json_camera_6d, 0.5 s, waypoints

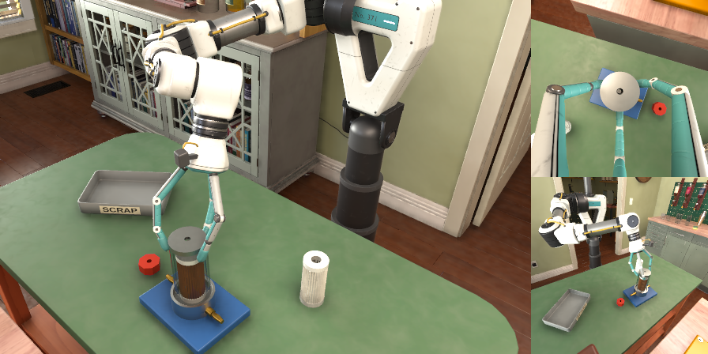R -135 125 840, -19 97 18, -63 -26 74, 65, tips 0 -38 199, 33 21 199, -34 20 199. Camera 744, 2 -83 -56
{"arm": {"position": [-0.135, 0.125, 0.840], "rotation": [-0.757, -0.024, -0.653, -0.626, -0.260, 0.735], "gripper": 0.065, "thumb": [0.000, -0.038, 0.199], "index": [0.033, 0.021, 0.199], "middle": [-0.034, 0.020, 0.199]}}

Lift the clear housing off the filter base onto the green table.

{"arm": {"position": [-0.132, 0.019, 0.768], "rotation": [-0.757, -0.025, -0.653, -0.626, -0.260, 0.735], "gripper": 0.050, "thumb": [0.000, -0.020, 0.195], "index": [0.012, 0.006, 0.194], "middle": [-0.011, 0.006, 0.193]}}
